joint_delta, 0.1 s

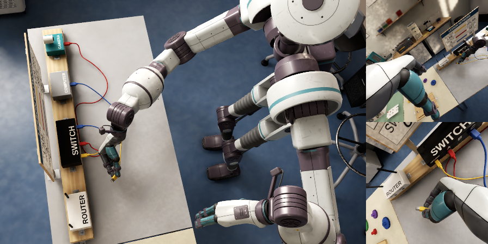R joints 55 8 -51 85 49 -69 110, 682 261 88, -19 90 -38, 55 -22 -80, 0, tips 21 44 153, 25 70 155, 9 56 78. L joints 0 69 68 129 88 -108 21, 373 535 527, 0 0 -100, -100 0 0, 119, tips 21 14 152, 30 -130 154, 6 -130 154. Torso joints 524. Base. Camera 662 674 1711, -16 -35 -92, -98 13 12

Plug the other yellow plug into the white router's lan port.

R475466538473505507591500t502514496i502485495m500500500 B500500500
